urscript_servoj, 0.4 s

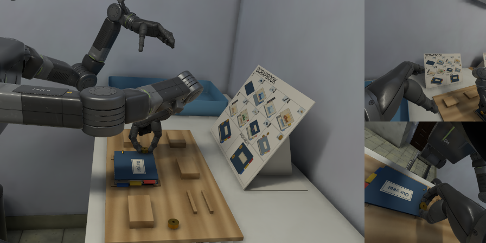R joints 101 16 -90 62 124 -109 -116, 497 -80 50, 0 1 -100, -98 20 1, 18, tips 15 31 124, 23 64 125, 7 63 125, -10 43 56, -22 42 51. L joints 65 42 3 101 76 -88 39, 548 283 292, 21 -72 -65, -96 -3 -28, 96, tips 15 12 123, 21 -106 124, 4 -106 125, -13 -107 122, -28 -104 102. Torso joints 182. Base. Camera 405 -1064 521, 18 92 -36, 98 -16 10
servoj([1.7555, 0.2790, -1.5639, 1.0868, 2.1609, -1.9086, -2.0272]) # right
rq_move(209) # right
set_thumb([0.015, 0.031, 0.124]) # right
set_index([0.023, 0.064, 0.125]) # right
set_middle([0.007, 0.063, 0.125]) # right
set_ring([-0.010, 0.043, 0.056]) # right
set_little([-0.022, 0.042, 0.051]) # right
servoj([1.1311, 0.7404, 0.0478, 1.7643, 1.3297, -1.5287, 0.6755]) # left
rq_move(0) # left
set_thumb([0.015, 0.012, 0.123]) # left
set_index([0.021, -0.106, 0.124]) # left
set_middle([0.004, -0.106, 0.125]) # left
set_ring([-0.013, -0.107, 0.122]) # left
set_little([-0.028, -0.104, 0.102]) # left
set_torso([0.182])
set_base([0.000, 0.000, 0.0000])

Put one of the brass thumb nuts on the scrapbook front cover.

servoj([1.7399, 0.3836, -1.5333, 1.1957, 2.1921, -1.7381, -1.7502]) # right
rq_move(248) # right
set_thumb([0.015, 0.038, 0.122]) # right
set_index([0.023, 0.060, 0.124]) # right
set_middle([0.006, 0.058, 0.123]) # right
set_little([-0.022, 0.041, 0.051]) # right
servoj([1.1304, 0.7402, 0.0477, 1.7657, 1.3293, -1.5286, 0.6762]) # left
set_base([0.000, 0.000, -0.0001])
